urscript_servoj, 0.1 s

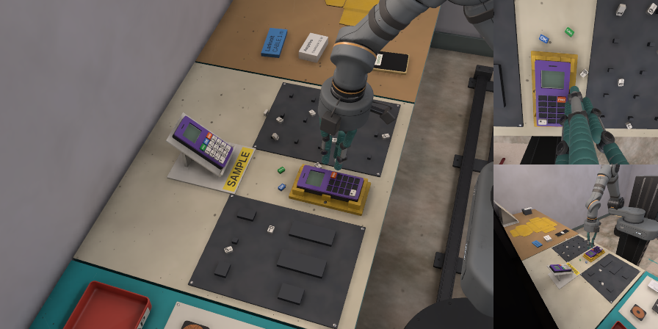R joints 76 -84 27 120 -8 33 -49, 439 -105 839, 9 2 -100, 73 -68 5, 19. Torso joints 689. Camera 265 735 1830, 27 -59 -76, -94 -34 -7
servoj([1.3275, -1.4579, 0.4642, 2.0891, -0.1334, 0.5794, -0.8519])
rq_move(217)
set_torso([0.689])

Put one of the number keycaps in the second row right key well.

servoj([1.3023, -1.5170, 0.4425, 2.1284, -0.1713, 0.5640, -0.4850])
rq_move(223)
